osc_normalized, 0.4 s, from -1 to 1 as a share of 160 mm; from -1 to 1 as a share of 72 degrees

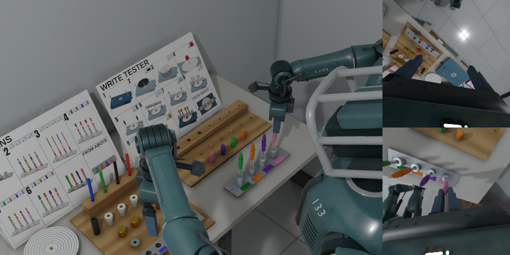R 277 -457 987, 0 -1 -100, 5 -100 1, 10. L 452 110 1203, 0 0 -100, 0 100 0, 110. Base. Camera 144 819 2134, 23 -71 -67, -96 -27 -4

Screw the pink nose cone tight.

[0.007, 0.016, -0.001, 0.000, -0.004, -0.649, 0.88, 0.000, 0.000, 0.000, 0.000, 0.000, 0.000, -1.00, 0.000, 0.000, 0.000]
